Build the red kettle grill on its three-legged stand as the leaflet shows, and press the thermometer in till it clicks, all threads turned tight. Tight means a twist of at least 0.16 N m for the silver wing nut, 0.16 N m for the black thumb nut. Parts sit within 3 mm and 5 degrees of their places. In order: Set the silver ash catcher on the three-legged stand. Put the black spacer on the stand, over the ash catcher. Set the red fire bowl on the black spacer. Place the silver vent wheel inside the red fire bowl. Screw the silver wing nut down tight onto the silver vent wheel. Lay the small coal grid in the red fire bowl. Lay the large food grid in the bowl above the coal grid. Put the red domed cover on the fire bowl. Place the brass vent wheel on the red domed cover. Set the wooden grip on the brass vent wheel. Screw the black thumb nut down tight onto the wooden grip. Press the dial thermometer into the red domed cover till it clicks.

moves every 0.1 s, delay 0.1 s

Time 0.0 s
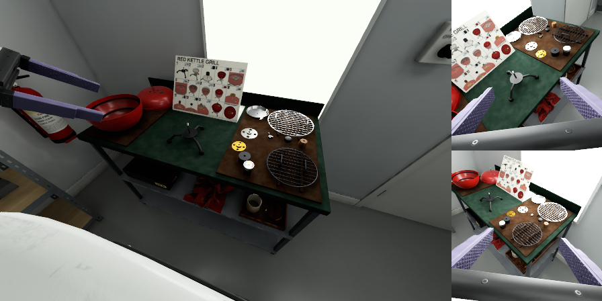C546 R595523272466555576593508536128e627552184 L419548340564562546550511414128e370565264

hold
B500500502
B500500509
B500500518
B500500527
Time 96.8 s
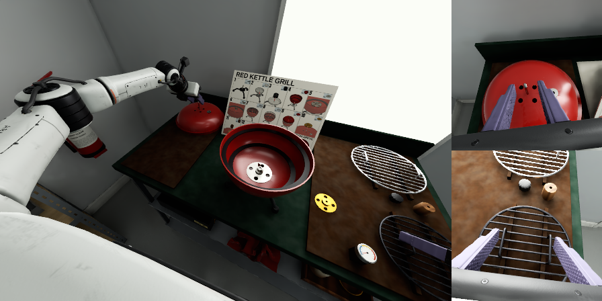C546 R632615276525580555591500459107e622538168 L462595430520572566596500471042e414541319

hold
hold
R500500499500500501476
hold
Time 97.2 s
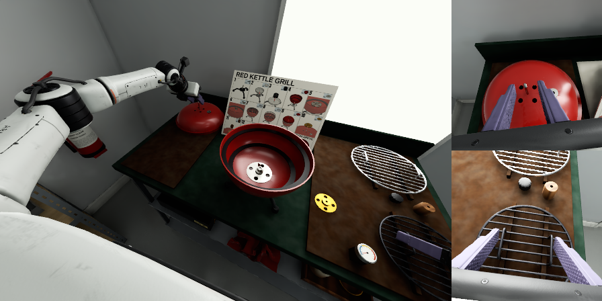C546 R632616276525580555591500459107e622538169 L462595430520572566596500471042e414541319

R500500500
hold
hold
hold
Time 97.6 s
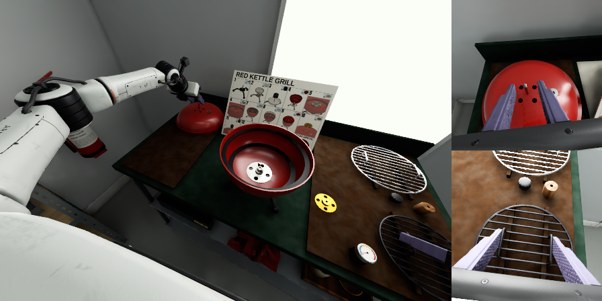C546 R632616276524580555591501459095e622537169 L462595430520572566596500471042e414541319

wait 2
R498488502
R494476504
R484465510500501499500
R475459515
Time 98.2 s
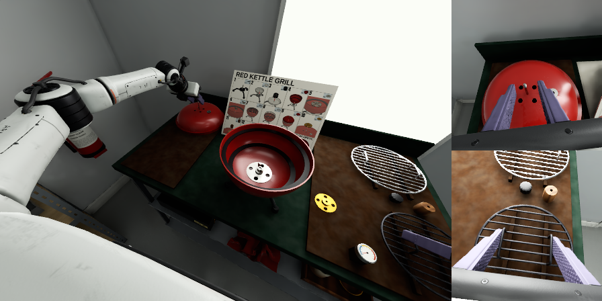C546 R630609277525580554591500458095e622537169 L462595430520572566596500471042e414541319

R469458520
R466461522
R463464522500501501500
R461465522
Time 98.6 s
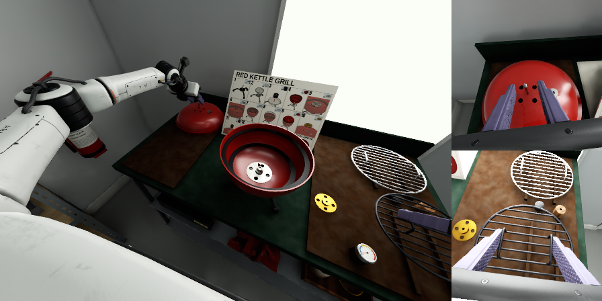C546 R618594285526580554590499457095e626538178 L462595430520572566596501471042e414541319

R460467523
R459470524501500500500e507484560
R458472524501501500500
R457474524
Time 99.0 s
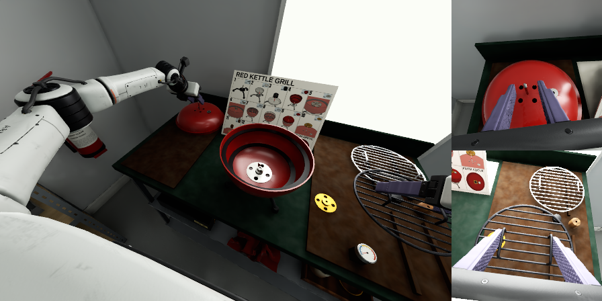C546 R598577296526580554590500456095e631531210 L462595430520572566596501471042e413541319

R455477525500500500500
R454479525e481477564
R452482525500500500500e474476561
R451486525e468478557
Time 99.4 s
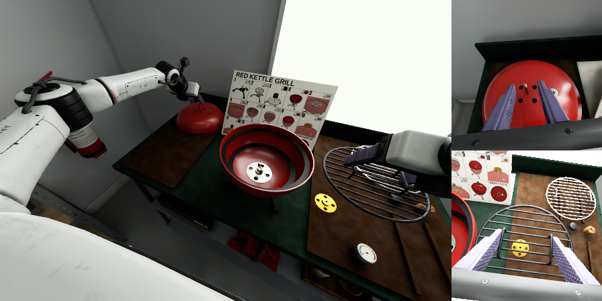C546 R581569305527580553589500455095e626524232 L462595430520572566596501471042e414541319

R450490525501500500500
R450493524501501500500
R449498524
R449503524
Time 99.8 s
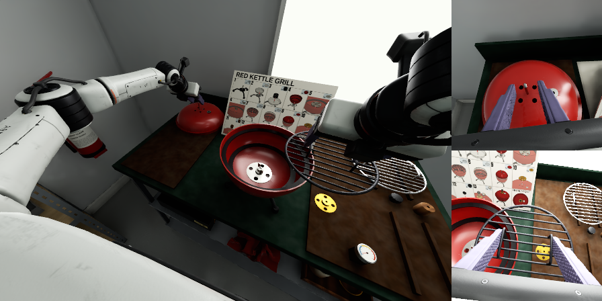C546 R556564318528580553588499453095e605515261 L462595430520572566596501471042e414541319

R451509523
R455514520501500501500
R463521516
R473527512500500500500
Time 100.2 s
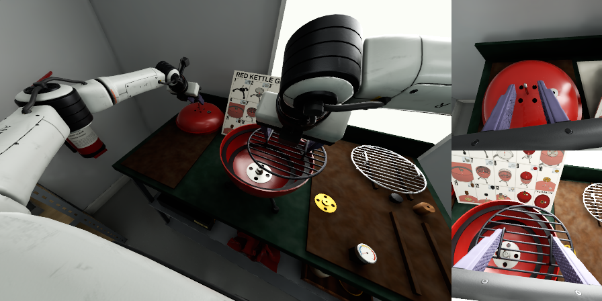C546 R535569327529580553588500452095e587517274 L462595430520572566596501471042e414541319

R484531507
R492532503
R498526500e498510503
R500517499
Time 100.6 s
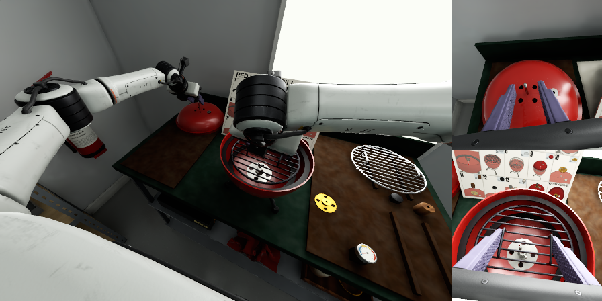C546 R529582330529580553588500452095e582523278 L462595430520572566596501471042e414541319

R500508499
hold
hold
hold
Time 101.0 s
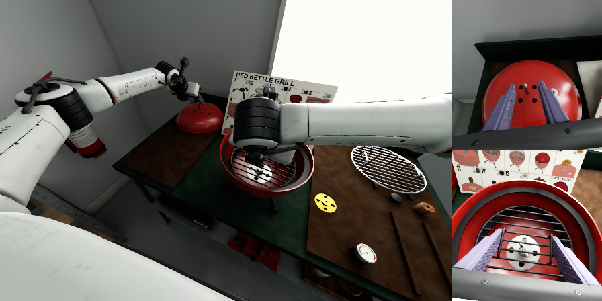C546 R529586330529580553588500452095e582524278 L462595430520572566596500471042e414541319

R500505500501500501500
R500511501
R500512500
R500509499
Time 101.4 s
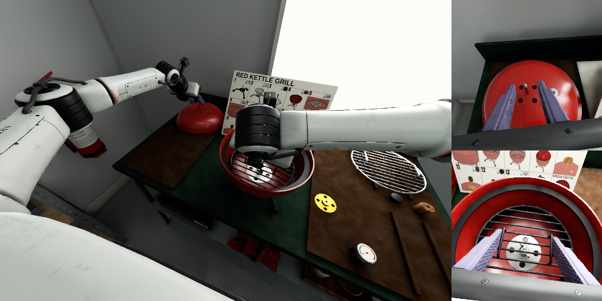C546 R529590330528580553588501452095e582526278 L462595430520572566596500471042e414541319

R499504500
R500501500500499500515
hold
hold
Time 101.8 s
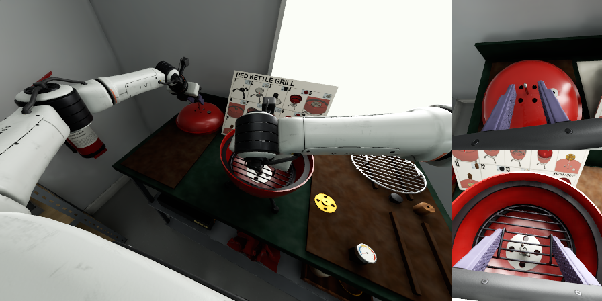C546 R529591330528580553588501453095e583527278 L462595430520572566596500471042e414541319

hold
hold
hold
R499498499
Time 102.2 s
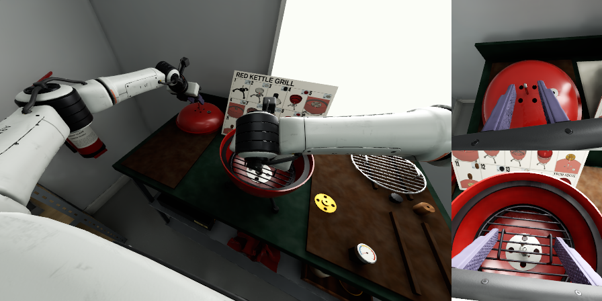C546 R529591330528580554588501453110e583527278 L462595430520572566596500471042e414541319

R498489497
R498478494
R504470491501500500500
R512466491
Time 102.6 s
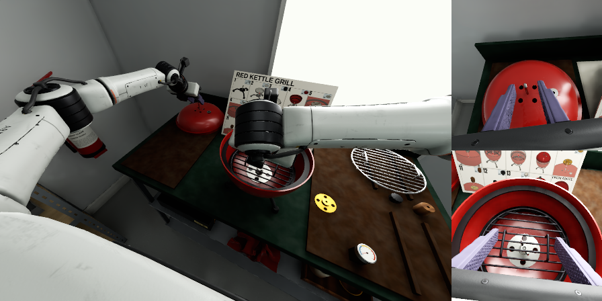C546 R528584328527580554588501453110e583524278 L462595430520572566596500471042e414541319

R525469493501500499500
R539475496
R551484499502500499500
R557492501502499498500
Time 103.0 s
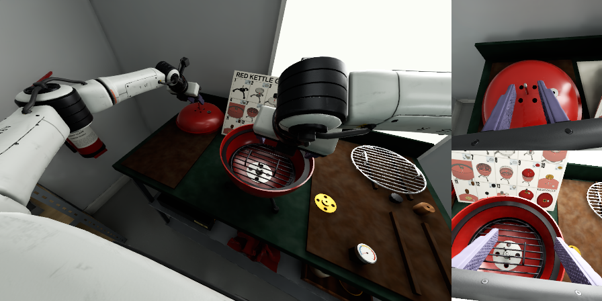C546 R542571326528578556589501454110e593518271 L462595430520572566596500471042e414541319

R559497503502499498500e544504462
R560501504502500499500e540506459
R560504505502500499500
R559506505502500499490
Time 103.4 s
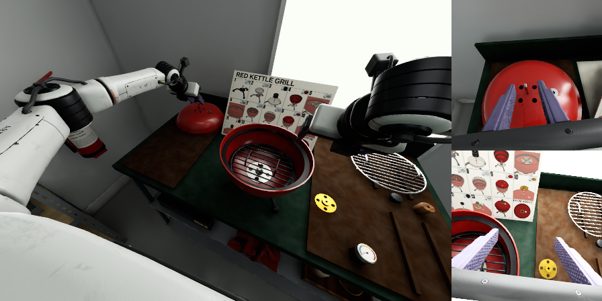C546 R568570327528576558589501455110e613520254 L462595430520572566596500471042e414541319

R559509505502500498500
R559510505502499498482
R559511505502499499500e517512461
R559513506502500499491e513510465
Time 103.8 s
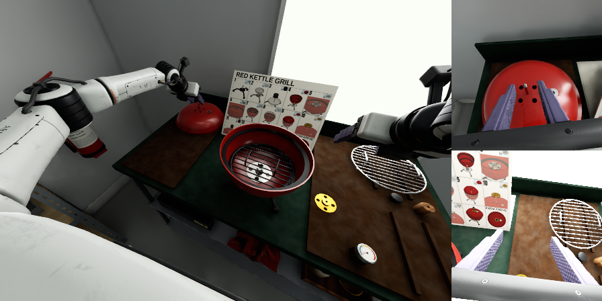C546 R598575330529574561590501456092e627528232 L462595430520572566596500471042e414541319

R558514506503500498500e510512469
R557516506503500498491e507512474
R557517506502500499500e505510478
R557517506502499499491e503508483
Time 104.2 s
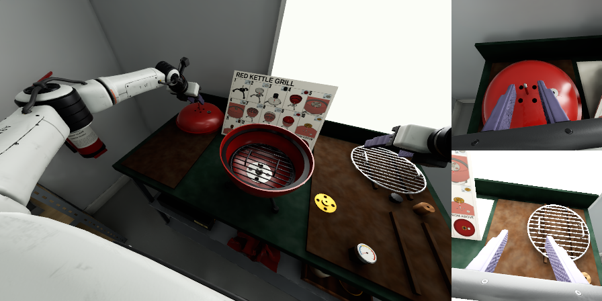C546 R620581332530571563590501456074e630532222 L462595430520572566596500471042e414541319

R556518506502499499500 Le500496500
R555520506503500499492
R555521507503500498500 L500500500
R555522507502500498491
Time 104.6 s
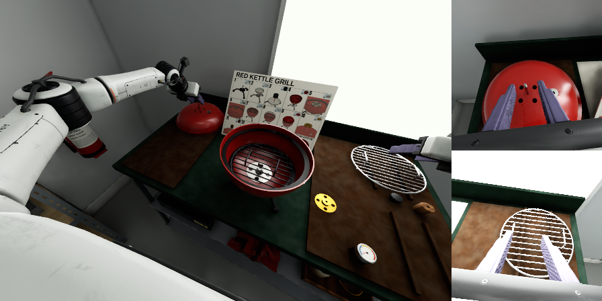C546 R646590335531569566590501457057e631535216 L462595430520572566596500471042e414540319

R553524508502499499500
R550525509503499499494
R543524509
R534522508502500499500
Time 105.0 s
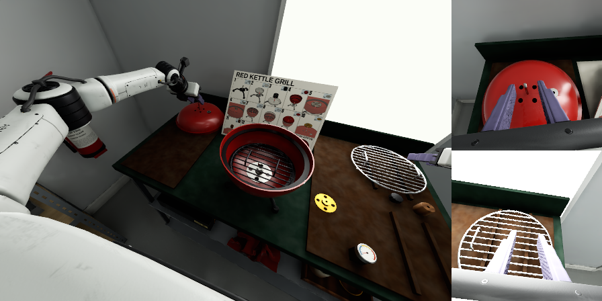C546 R671602339531566568591500459042e630541222 L462595430520572566596501471042e413540319

R523516507
R514511505
R506506503
R501502501500500499497
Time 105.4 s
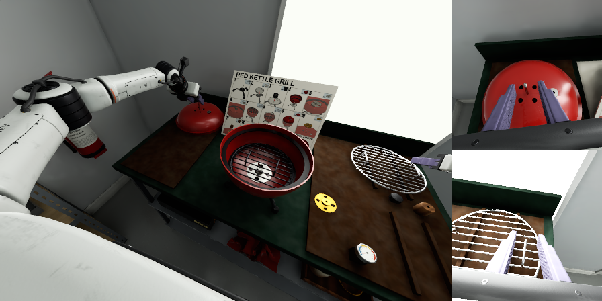C546 R679607340531565569591500459042e629544227 L462595430520572566596500471042e414540319

R499499501500500499497
hold
hold
hold
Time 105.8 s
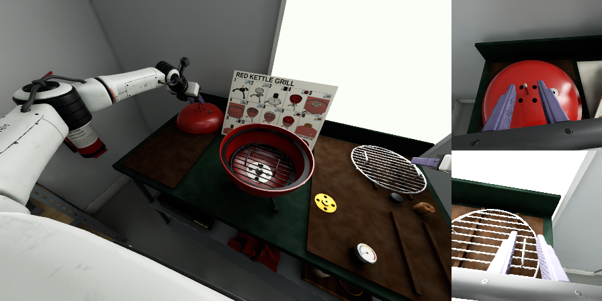C546 R679607340532565569591500459039e629544227 L462595430520572566596500471042e414540319

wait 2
R500507503500500501490
R501514506500500500482
R503517506
R503515506500501500496
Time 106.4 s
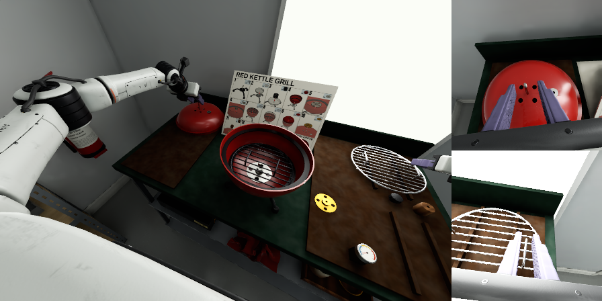C546 R679611342532565569591500459021e627547230 L462595430520572566596500471042e414540319

R503512505
R501509504
R501505501
hold
